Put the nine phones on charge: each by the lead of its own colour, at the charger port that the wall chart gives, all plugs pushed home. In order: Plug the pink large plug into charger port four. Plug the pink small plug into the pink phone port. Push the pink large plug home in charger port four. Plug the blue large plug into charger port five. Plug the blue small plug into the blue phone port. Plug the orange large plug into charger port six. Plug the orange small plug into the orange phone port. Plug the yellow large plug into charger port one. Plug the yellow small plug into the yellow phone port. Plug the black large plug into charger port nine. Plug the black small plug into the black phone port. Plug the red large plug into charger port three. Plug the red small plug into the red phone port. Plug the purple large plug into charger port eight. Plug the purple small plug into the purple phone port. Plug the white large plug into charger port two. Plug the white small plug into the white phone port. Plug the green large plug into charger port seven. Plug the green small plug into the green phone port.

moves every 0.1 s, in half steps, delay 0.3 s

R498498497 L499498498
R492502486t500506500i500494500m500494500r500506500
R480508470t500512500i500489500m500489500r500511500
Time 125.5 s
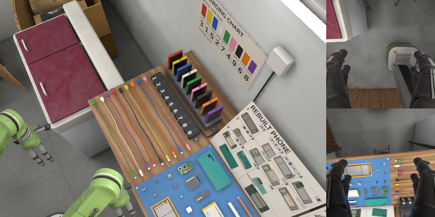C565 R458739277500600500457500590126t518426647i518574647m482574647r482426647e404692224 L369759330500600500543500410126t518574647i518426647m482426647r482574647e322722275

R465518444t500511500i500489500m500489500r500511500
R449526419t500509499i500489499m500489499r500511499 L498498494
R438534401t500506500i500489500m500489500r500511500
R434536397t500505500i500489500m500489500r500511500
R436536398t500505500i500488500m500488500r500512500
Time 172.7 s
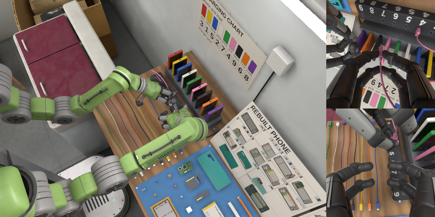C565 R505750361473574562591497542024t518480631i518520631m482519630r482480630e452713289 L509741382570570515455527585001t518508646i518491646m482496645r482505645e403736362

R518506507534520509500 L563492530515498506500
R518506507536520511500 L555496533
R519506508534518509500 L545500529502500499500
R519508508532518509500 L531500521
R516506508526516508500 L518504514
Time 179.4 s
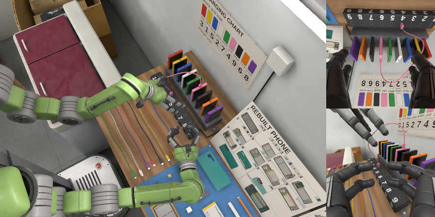C565 R514749345490511599599500510024t518480631i518520631m482519630r482480630e444730274 L502734375554579530451500587126t518574647i518426647m482427647r482573647e406729356

R485498496502494499500 L480506507498490501500t500487501i500508500m500508500r500492500
R471498492502486499500 L458514514494478502500t500487501i500511500m500512500r500489500
R448498484500474500500 L431528525488462504500t500490500i500511500m500512500r500489500
R428498477500464500500 L409538536484448505500t500494499i500510499m500511499r500489499
R417498473500458500500 L403546544482442506500t500496499i500510499m500511499r500489499
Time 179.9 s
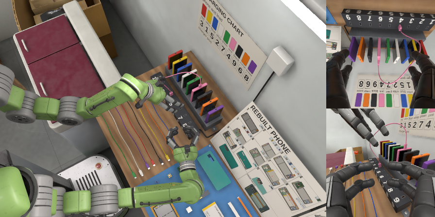C565 R511749344485510598599500515024t518480631i518520631m482519630r482480630e444730274 L498736377551580533444502583114t518564647i518434647m482434647r482566647e403730356

R415500474499456498500 L406552551482438506500t500496500i500511500m500511500r500489500
R433500481500464500500 L419560561480434507500t500494500i500512500m500513498r500488499
R456500488500476500500 L429566571480434507500t500493500i500512496m500513494r500487495
R478500494500486500500 L435568577480434507500t500492500i500512492m500513489r500488491
L442568576480434507500t500492500i500512486m500513486r500487485
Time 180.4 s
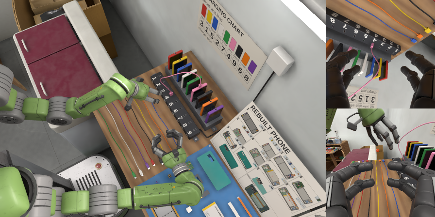C565 R491749338454510588589500546024t518480631i518520631m482519630r482480630e444727274 L475748389528587540410509543088t518555647i518450647m482452646r482549646e391733358

L456570581480436507500t500491497i500512488m500511490r500489489
L472568586482440506500t500491493i500511492m500510495r500489493
L486570591484442505500t500491489i500510496m500509498r500490498
L495568589485446504500t500488487i500509499m500506499r500489499
Re503498500 L499554571488458501500t500489491m500506500r500495500e539496548
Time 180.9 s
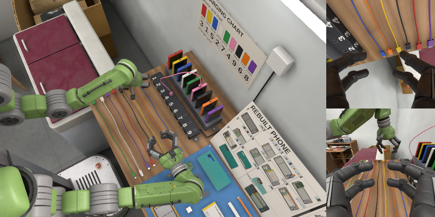C565 R488749337449510586586500551024t518480631i518520631m482519630r482480630e445726274 L461768410500595531402505483055t518541644i518470632m482472631r482529631e392731367

L498534547493472500500t500492495i500505500m500505500r500495500
L497516522t500494498i500504500
Lt500495500
R496498498 L499496498502500499500t500493500
Lt500497499i500502499m500503499r500497499
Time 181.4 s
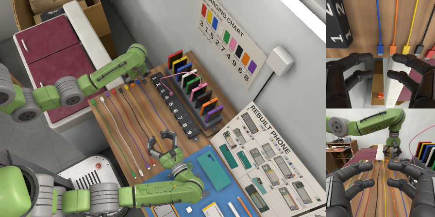C565 R489749337449510586586500551024t518480631i518520631m482519630r482480630e445726274 L460780426488597519413499451031t518526631i518480631m482481631r482519631e400729377

Lt500494497i500508496m500508496r500492496
Lt500500499i500501500m500501500r500500499
Lt500498501i500498501m500498501r500503501
L499500498
L500500497m500497501
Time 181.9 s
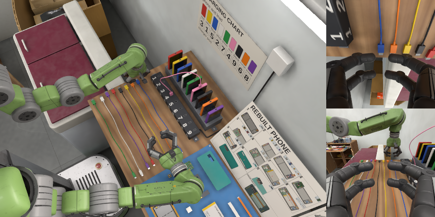C565 R488749337449510585586500551024t518480631i518520631m482519630r482480630e445726274 L461780426489597520413500451017t518519629i518486629m482486628r482514628e400729377

hold
hold
hold
Re506488501 L493512510500498500500e499492506
Re506486501 L487526520500496500500e499500508
L487536522500496500500
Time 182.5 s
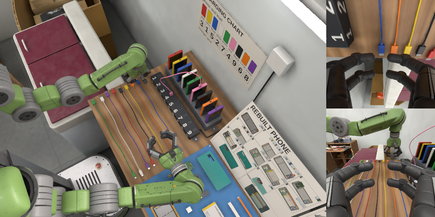C565 R488749337449510585586500551024t518480631i518520631m482519630r482480630e445726274 L461780426489597520413500451021t518519631i518481631m482482630r482519631e400729377

L489538518499496498500
L496528511
L498522504
L502512503
L509506506
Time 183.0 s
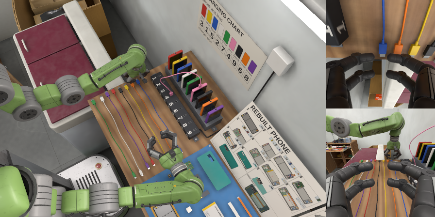C565 R488749337449510585586500551024t518480631i518520631m482519630r482480630e446724274 L459788430488598519415499448021t518518631i518481631m482482631r482519631e400731380

L513504508
L514506509t500501501
L514506509
L510508507t500501502
L504510505
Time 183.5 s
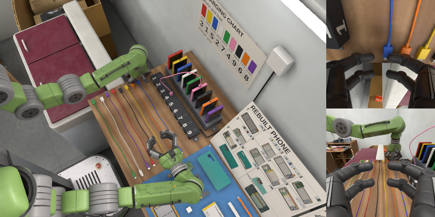C565 R488749337449510586586500551024t518480631i518520631m482519630r482480630e446724274 L461790432488598519415500448020t518518629i518481631m482482631r482519631e403730381

L498512501t500501503
L497514500
Lt500501504
hold
hold
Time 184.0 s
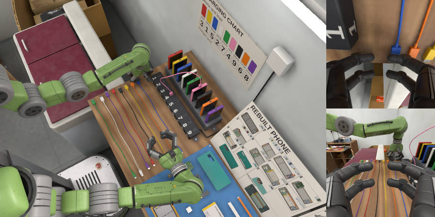C565 R488749337449510586586499551024t518480631i518520631m482519630r482480630e446724274 L464791433489598518414500448021t518518629i518481631m482482631r482519631e405729383

Lt500502505
Rt500498502i500502502m500502502r500498502
Rt500487510i500513511m500514511r500487511
Rt500469517i500533517m500533518r500467518
Rt500457514i500542514m500542515r500458515
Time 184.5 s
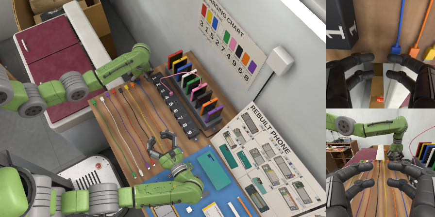C565 R488749337449510585586499551025t518480631i518520631m482520631r482480631e446724274 L464790433489598518414500448021t518518630i518481631m482482631r482519631e405728383

Rt500464506i500537506m500537506r500463506 Lt500502505
Rt500475499i500525499m500525499r500474499
Ri500513498m500513498
hold
hold
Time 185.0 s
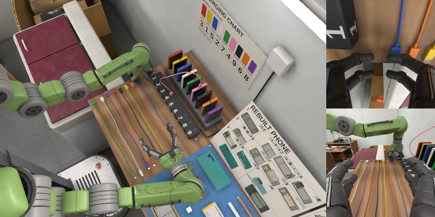C565 R488749337449510586586499551120t518432648i518568648m482568648r482432648e446724274 L464790433489598518414500448021t518518630i518481631m482482631r482519631e405728383

R496498511498498491500t501510500i500494500m500495500r500506500 Lt500497501i500505500m500505500r500495500
R492498519498494481500t501513500i500488500m500489500r500512500 Lt500496500
R490496527498492471500t500512500i500489500m500489500 Li500505500m500505500r500495500
R493496533497494462500t500507499i500489499m500490499r500510499 Lt500499502i500505500m500505500r500495500
R492494536496494455500t500505499i500489499m500490499r500510499 Lt500499502i500505500m500505500r500495500
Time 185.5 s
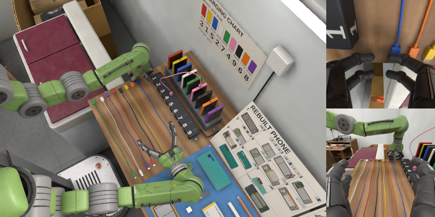C565 R487749338448514584585494553117t519435647i518567647m482568647r482432647e445724275 L464791433489598518414500448014t518514629i518484631m482484631r482516631e405728383

R489494536495494451500t500504500i500489500m500489500r500511500 Li500505500m500505500r500495500
R489496536497494450500t500505500i500488500m500488500r500512500 Lt500498502i500505500m500505500r500495500
R491496537499494448500t500507500i500487500m500488500r500512500 Lt500498502i500505500m500505500r500495500
R492496536497494447500t500508500i500488500m500488500r500512500 Lt500498502i500505500m500505500r500495500
R491496532496496448500t500508500i500488500m500488500r500512500 L496508498t500498502
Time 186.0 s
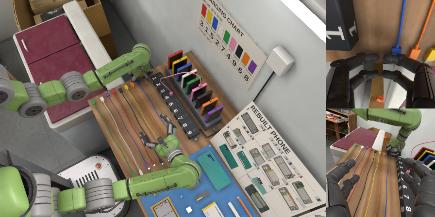C565 R486749348454537581572463558090t519444647i518550647m482551647r482448647e440726278 L464791433489598518414500448003t518511628i518491631m482491631r482509631e405729383

R490496527496496448500t500508500i500488500m500488500r500512500 L496500498t500497502
R489496526496496448500t500508500i500488500m500488500r500512500 L496490498t500497502
R489496526497494450500t500509500i500488500m500488500r500512500 L496474498t500497501
R487496522497494450500t500511500i500488500m500488500r500512500 L500460493499500498500t500499499i500505497m500506497r500494497
R487496520496494448500t500512500i500495500m500489500r500511500 L506458475490500493500
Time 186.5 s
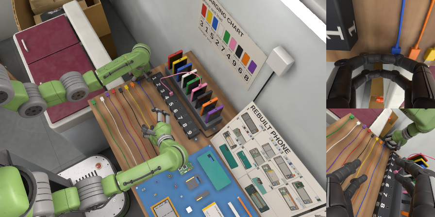C565 R484749357476560577541435564057t519458646i518531647m482532647r482468647e431731279 L464790433488598518415500448000t518507631i518494632m482494632r482507632e404729382

R486496518496494448500t500512500i500495500m500495500r500505500 L512462453478500487500
R486498518496494448500t500512500i500497500m500496500r500504500 L521466434467502483500
R486500518497494450500t500501499i500496499m500496499r500503499 L525472421460502477500m500505497r500495497
R485498516497494450500t500504498i500490497m500490497r500510497 L526474415456502475500m500504497
R486500515497494450500t500504500i500499500m500499500r500501500 L528476414454502475500r500496497
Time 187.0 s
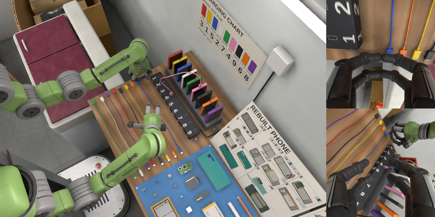C565 R482748362500568574507427568031t519474647i518522647m482521647r482479647e422736278 L467781424497600505414500449000t518507630i518495632m482494632r482506632e402725382

R488502517497494452500t500504500i500497499m500497499r500503499 L528476414454502475500
R492506519497496457500t500507499i500493498m500493498r500508498 L526476412455502474500i500504497
R496508521498496464500t500501501i500503501m500504501r500497501 L528476414456502475500
R497512520498496471500t500502500i500499500m500499500r500501500 L527478420458502477500t500499499
R502512516500498483500t500498501i500507502m500507502r500493502 L520482437466500481500m500503497
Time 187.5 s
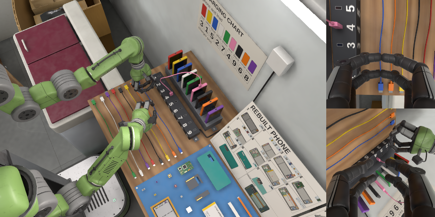C565 R480749367525564572471434569020t518480646i518515645m482515645r482485645e413743275 L475774401520592467413500450000t518507630i518495631m482494631r482506631e398723380

R504512512500500493500 L513488458476500488500m500503498r500497498
R502508506 L506494478487500492500i500503498
Lm500503498
R497500500 L498498497t500499500
Rr500499500
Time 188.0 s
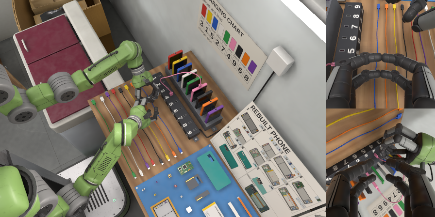C565 R481752371533561572461440570023t519480646i518519646m482519646r482481646e412745274 L480770386531577445413500451000t518508630i518495631m482494631r482506631e396724379

hold
hold
R500500497 L499500498r500498498
R502500496 Lm500502498
Lt500500499
hold
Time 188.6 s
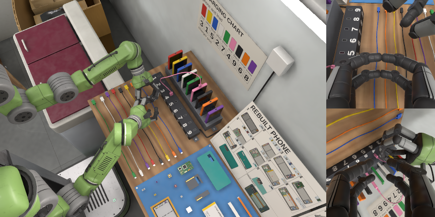C565 R481752371533561572461440569024t519480646i518520646m482519646r482480646e412745274 L480770386532577444413500451000t518508630i518495631m482494630r482506630e395724379

Li500502498
Lt500499500
R499500506495500496500m500499500r500501500 L494502505496498498500t500500501i500501498m500501499r500500499
R503502520486500491500t500504499i500494498m500494498r500506498e506496508 L486510515488494491500t500505501i500494500m500494500r500507500e486524508
R510506540470500483500t500501500i500499500m500498500r500502500 L476520531477488482500t500511501i500486500m500486501r500514501
R516510561454500475500t500502499i500497499m500497499r500503499 L463532548465482474500t500512501i500485500m500485501r500515501
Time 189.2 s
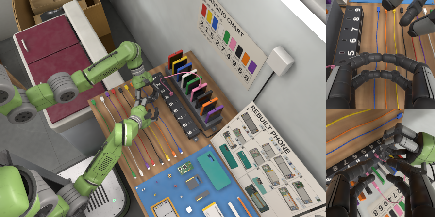C565 R482752372534563570460442571024t519480646i518520646m482519646r482480646e413745275 L480771386533575443414500450000t518509630i518495631m482493630r482507630e395725379

R524516575447500470500t500506498i500492497m500491497r500509497 L457538560456478468500t500508500
R533530580447500470500t500499500i500501500m500500501r500500501 L455542564453476465500t500503500m500495500r500504500
R542542576455502474500t500503500i500496499m500495499r500505499 L461534555461478469500m500499500
R553550563468502481500t500498502i500504503m500505502r500495502 L471524537470484477500
R554546545483500490500t500501500i500499500m500498499r500502499 L483514518482490486500m500501500r500499500
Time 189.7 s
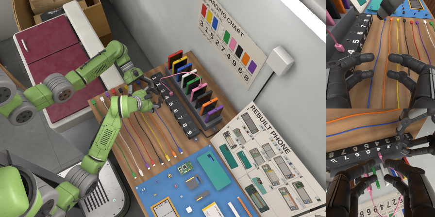C565 R488757387549576544451482585012t518485645i518513644m482512644r482488644e422738296 L472778398557545431423501436025t518521631i518480630m482478631r482522631e385734385

R545536526t500499501i500503502m500505501r500496501 L494504505
R528524511500500497500r500497501 Lt500499500i500501500
L499496496m500501500r500499500
R502504496m500502501
Rm500501501
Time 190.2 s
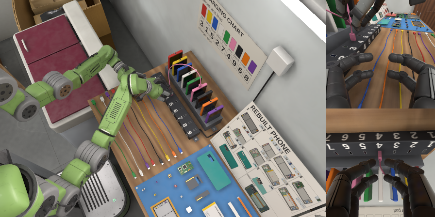C565 R500768399556577531451501587017t519483646i518517647m482517646r482484646e429733311 L468781404567527431429500430025t518520631i518480630m482479631r482521631e383737389

hold
hold
hold
Rm500499500 L501498494
R501498494
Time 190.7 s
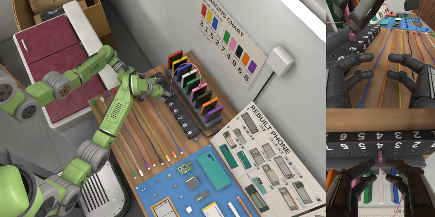C565 R500769399556576531451500587018t519483647i518517647m482518647r482483646e429734311 L468781404567527431429500430024t518520631i518480630m482480631r482520631e383737389

hold
R500500497m500498500
hold
Rm500498499
Re500488500 Le506486508
R503506500500500497500
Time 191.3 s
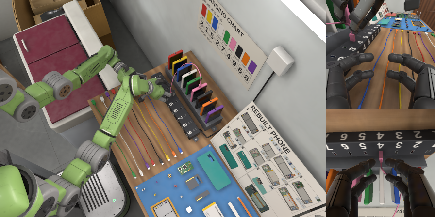C565 R501769398556576531451500587018t519483647i518517647m482517647r482483646e429734311 L468781404567527431429500430024t518520631i518480630m482480631r482520631e383737388

R511514504502498493500
R515520506504498489500
R518520507505500486500
R516520508503500488500
R512518506503500490500
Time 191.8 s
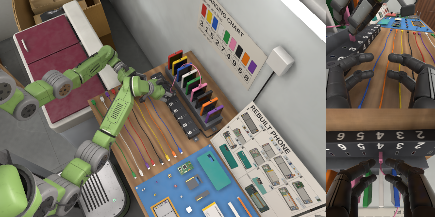C565 R503771400559573533450501587018t519483647i518517647m482516646r482483646e429733311 L468781404567527431429500430024t518520631i518480630m482480631r482520631e384735389

R505510504m500501500
Rm500501501
R499498496502500499500
R499498496
Rt500503500i500497500m500498500r500502500
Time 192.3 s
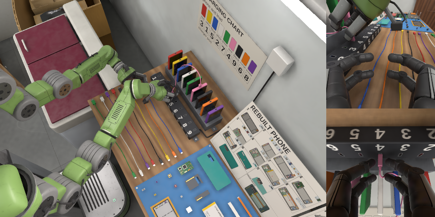C565 R506775402564569534451503587018t519483647i518517647m482516646r482483646e429735312 L468781404567527431429500430024t518520631i518480630m482480631r482520631e384735389

Rt500505500i500495500m500495500r500505500
Rt500505500i500495500m500495500
Rt500505500i500495500m500495500r500505500
Rt500505500i500495500m500494500r500505500
Rt500499500i500494500m500494500r500505500
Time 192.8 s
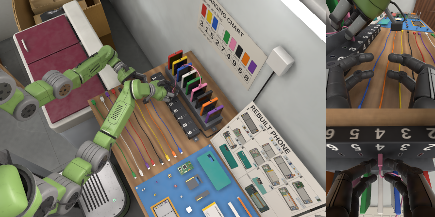C565 R506775402565568534451503587010t519488647i518513647m482514647r482487646e429735311 L468781404567527431429500430024t518520631i518480630m482480631r482520631e384735389

Ri500499499m500494499r500505500
Rt500499499m500493499r500505500
Rm500493499r500505500
Rr500506500
Rm500491498r500507499
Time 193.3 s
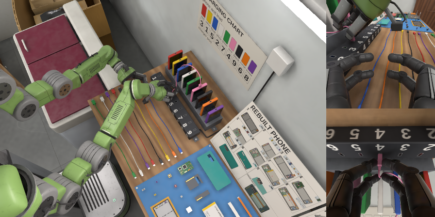C565 R506775402565568534451503587008t519487647i518511647m482509648r482492647e429735311 L468781404567527431429500430024t518520631i518480630m482480631r482520631e384735389

Rt500505498i500493497m500488494r500510495
Rt500518492i500476488m500471483r500527484
Rt500528484i500462475m500457468r500540470
Rt500530481i500460470m500455464r500542465
Ri500460471r500541467
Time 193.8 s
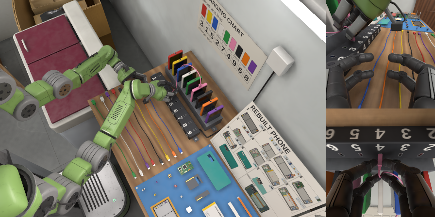C565 R506775402565568534451503587004t519489646i518509646m482507648r482495647e429735311 L468781404567527431429500430024t518520631i518480630m482480631r482520631e384735389

hold
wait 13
R498496497
hold
hold
R499498498495500506500
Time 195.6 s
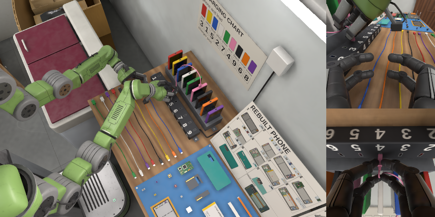C565 R506775402565568534451503587002t519490645i518508645m482506647r482496646e429735311 L468781404567527431429500430024t518520631i518480630m482480631r482520631e384735389

R500500500491498512500
R502506499
R499510496 L499498498
R499516496
R499520496
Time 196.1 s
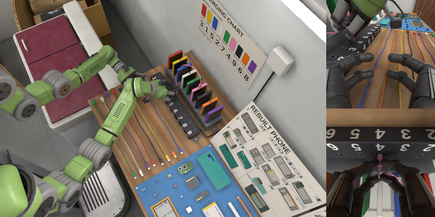C565 R506775402561572532450504586002t519490645i518508645m482506647r482496646e431733314 L468781404567527431429500430024t518520631i518480630m482480631r482520631e384735389

R499524496
R502528496
R502528496
hold
hold
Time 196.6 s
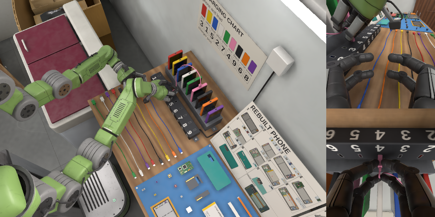C565 R506776402561572533450503587002t518491645i518508645m482506647r482496646e431733314 L468781404567527431429500430024t518520631i518480630m482480631r482520631e384735389

R502520496t500525485i500464475m500460469r500537471
R502512496t500513494i500480489m500478486r500520487
R500508497t501498500i500501499m500502497r500496498
R500504497t501492502i500509502m500511500r500487501
R500502497t501492502i500510502m500513500r500485501
R499496496500500500500t500493502i500510502m500512501r500486502
